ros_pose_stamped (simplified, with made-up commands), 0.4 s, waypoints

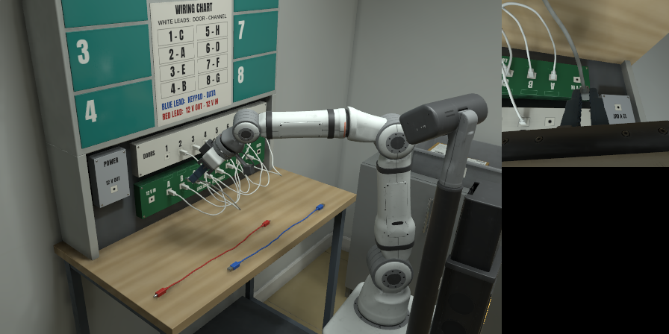R 552 273 224, 63 20 -75, -30 96 0, 11. Base. Camera -236 1134 774, 52 -75 -41, -81 -58 2
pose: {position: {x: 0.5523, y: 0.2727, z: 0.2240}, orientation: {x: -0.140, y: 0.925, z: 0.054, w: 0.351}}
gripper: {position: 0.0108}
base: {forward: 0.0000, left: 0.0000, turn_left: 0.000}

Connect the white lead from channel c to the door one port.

pose: {position: {x: 0.6365, y: 0.2283, z: 0.2353}, orientation: {x: 0.027, y: 0.935, z: -0.012, w: 0.354}}
gripper: {position: 0.0000}
base: {forward: -0.0001, left: 0.0000, turn_left: 0.000}
